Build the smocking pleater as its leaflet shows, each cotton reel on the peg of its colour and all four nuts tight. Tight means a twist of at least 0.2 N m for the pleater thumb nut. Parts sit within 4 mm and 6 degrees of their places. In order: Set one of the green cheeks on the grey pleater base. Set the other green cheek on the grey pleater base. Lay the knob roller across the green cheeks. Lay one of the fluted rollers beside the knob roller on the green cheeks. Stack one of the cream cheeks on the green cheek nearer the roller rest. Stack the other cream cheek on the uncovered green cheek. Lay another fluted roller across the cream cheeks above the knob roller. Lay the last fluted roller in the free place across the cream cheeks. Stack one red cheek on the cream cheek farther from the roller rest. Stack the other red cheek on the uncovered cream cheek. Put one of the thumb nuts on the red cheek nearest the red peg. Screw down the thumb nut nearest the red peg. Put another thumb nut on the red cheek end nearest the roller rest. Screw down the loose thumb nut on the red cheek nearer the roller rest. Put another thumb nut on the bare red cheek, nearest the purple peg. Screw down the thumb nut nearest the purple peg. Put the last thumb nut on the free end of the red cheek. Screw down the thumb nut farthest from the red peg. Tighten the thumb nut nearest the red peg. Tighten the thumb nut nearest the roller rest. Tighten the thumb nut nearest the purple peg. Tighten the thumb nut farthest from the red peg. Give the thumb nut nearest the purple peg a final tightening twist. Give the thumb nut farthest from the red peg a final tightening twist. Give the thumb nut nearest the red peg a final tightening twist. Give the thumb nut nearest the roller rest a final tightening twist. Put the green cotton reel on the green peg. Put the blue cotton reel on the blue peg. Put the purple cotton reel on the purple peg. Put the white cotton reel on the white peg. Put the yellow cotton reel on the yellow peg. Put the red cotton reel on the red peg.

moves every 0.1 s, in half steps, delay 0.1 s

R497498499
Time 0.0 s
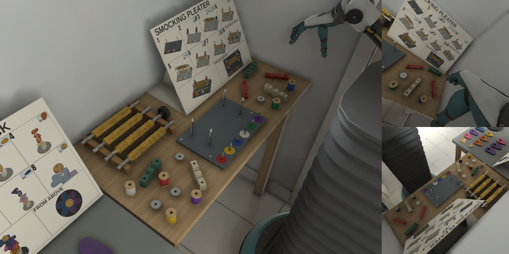C545 R602651498500600500424500565096t515488623i521606624m504606625r487607622l472604602e675640438

R492496502498504501500
R484494508496510502500
R471500518494520505500
R458510527493530508500
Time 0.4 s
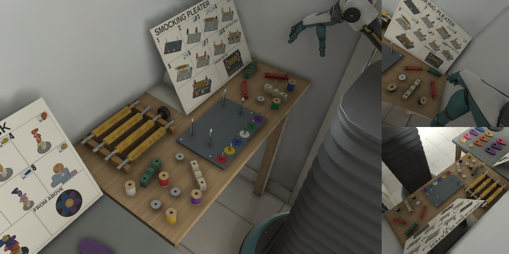C545 R600650499499600498427500568096t515488623i521606624m504606625r487607622l472604602e672640439

R447524532490536512500
R443530537491540514500
R445534538491542514500
R446536535493540513500
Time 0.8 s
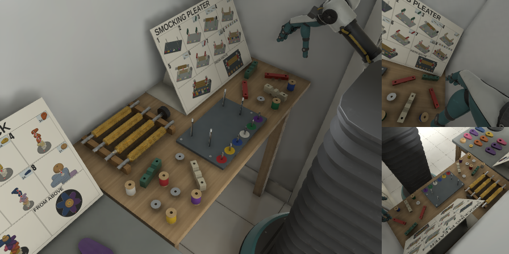C545 R589655506489599493446500584096t515488623i521606624m504606625r487607622l472604602e658643436

R453532531495536512500
R461526525497528511500
R473518517498520510500
R481512510499514507500
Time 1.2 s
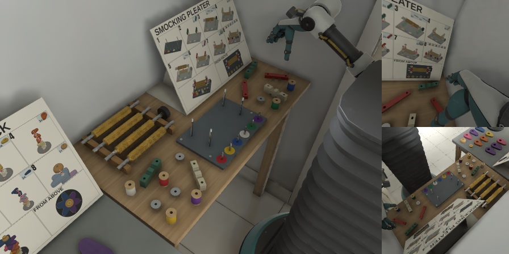C545 R580662512480598492466500594096t515488623i521606624m504606625r487607622l472604602e648642435

R489506506501510502500
hold
hold
hold
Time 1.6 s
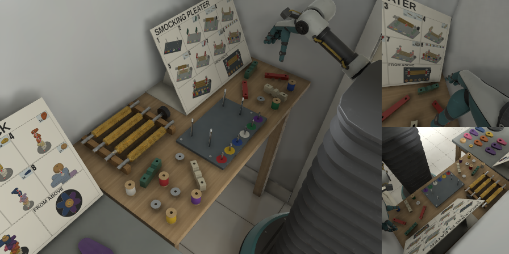C545 R578663513478597494472500596096t515488623i521606624m504606625r487607622l472604602e645642434

hold
hold
R498494496
hold
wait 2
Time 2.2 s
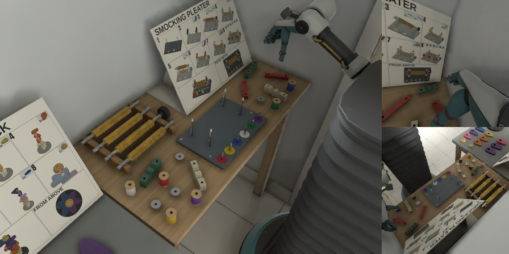C545 R578663513478597494472500596096t515488623i521606624m504606625r487607622l472604602e645642434

hold
Ri499500500m500491500r500498500
Ri497500500m500470494r500475500l501490505
Ri495500500m501447474r501445484l504460505
Ri495500500m502450454r502441459l507438483
Rm502471458r502463446l506449456
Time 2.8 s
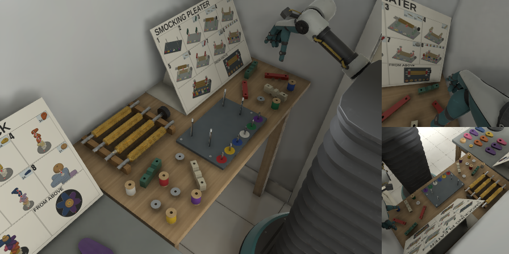C545 R578663513478597494472500596080t515488623i517605624m505561609r488563614l474576610e645642434

Rr501488463l503477457
Rm500499492r501499485l500498474
Rr500501497l500500494
Rm500500499r500500498l501500498
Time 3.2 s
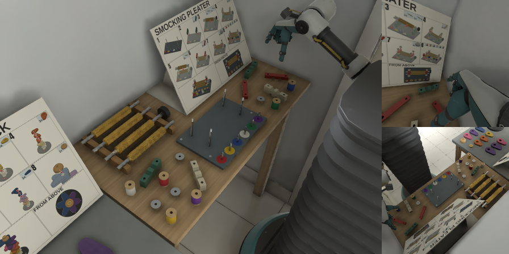C545 R578663513478597494472500596072t515488623i515605624m506544575r490540568l478539562e645642434

Rl501500498 B501505502
B503517506
R497496495500500500500 B506533511
B508546515
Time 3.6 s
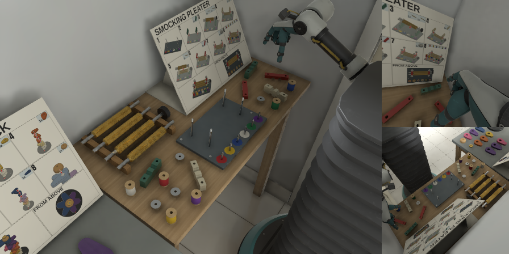C545 R575663510478597493471500596072t515488623i515605624m506544575r490540566l479539560e642642432

B509552517
B509552516
B508545514
B506532511
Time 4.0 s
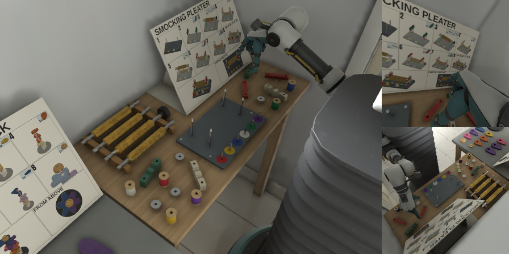C545 R549663491479597492466500594072t515488623i515605624m506544575r490540566l479539560e623642418

B503515506
R509498505499500503500
hold
R503498501
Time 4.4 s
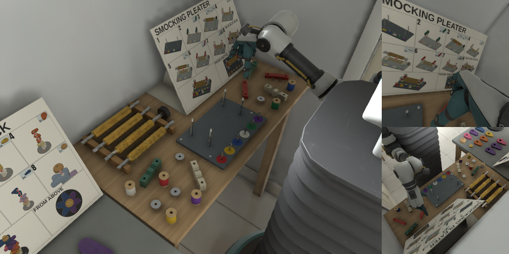C545 R544663487478597492465500594072t515488623i515605624m506544575r490540566l479539560e617642414

hold
hold
hold
hold
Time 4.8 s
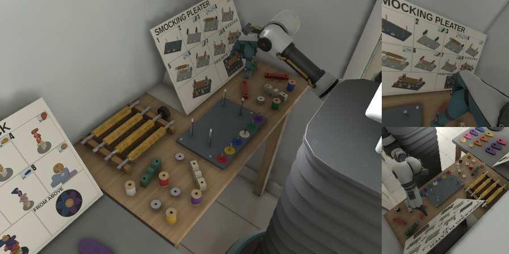C545 R544663487478597492465500594072t515488623i515605624m506544575r490540566l479539560e616642413

hold
hold
hold
hold
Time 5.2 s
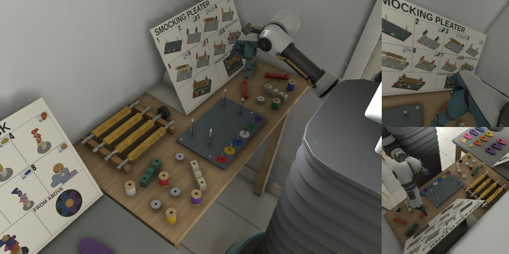C545 R544663487478597492465500594072t515488623i515605624m506544575r490540566l479539560e617642414

hold
R505490507499506503500
R512488519498514505500
R521494534498526510500
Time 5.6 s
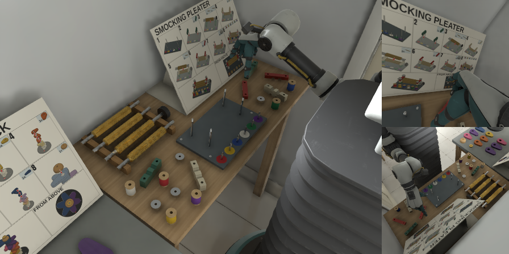C545 R545662488477597492467500594072t515488623i515605624m506544575r490540566l479539560e617642414

R531506546497536514500
R536518552498542516500
R537522556499544518500
R536528557499544518500
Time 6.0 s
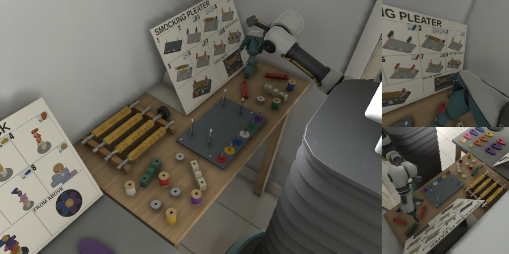C545 R551664498466594497491500600072t515488623i515605624m506544575r490540566l479539560e623642419

R536528557502544519500
R536530557504544518500
R535532555504544518500
R533532551505542515500
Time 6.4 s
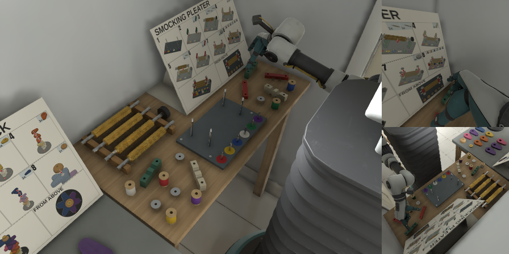C545 R557670510455589510521500598072t515488623i515605624m506544575r490540566l479539560e629641423

R531532546506540515500
R524526535506532513500
R516522528504524509500
R509516516502514506500
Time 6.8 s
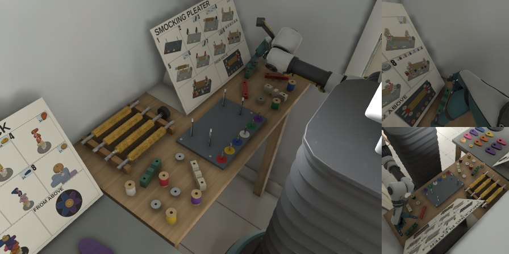C545 R563677519451584524544500590072t515488623i515605624m506544575r490540566l479539560e630640425

R503512507
R502506499502502499500
hold
hold
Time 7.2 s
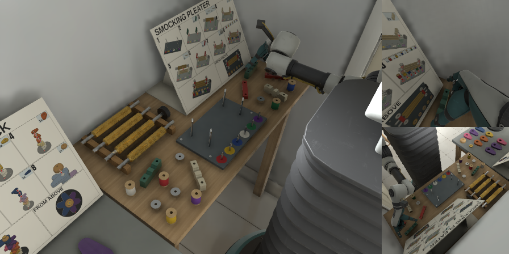C545 R564679521451583527548500588072t515488623i515605624m506544575r490540566l479539560e629640426

R499496498500500500500
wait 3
R498520496
R498540494500502500500
R498548494
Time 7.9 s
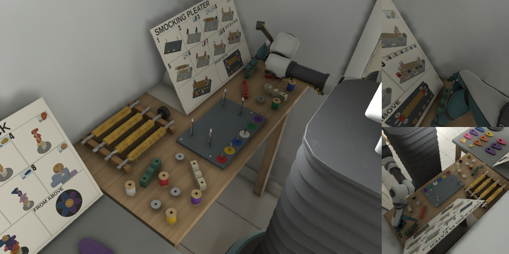C545 R564682521451583527548500587072t515488623i515605624m506544575r490540566l479539560e629640426

R499536498
R499520498
hold
hold
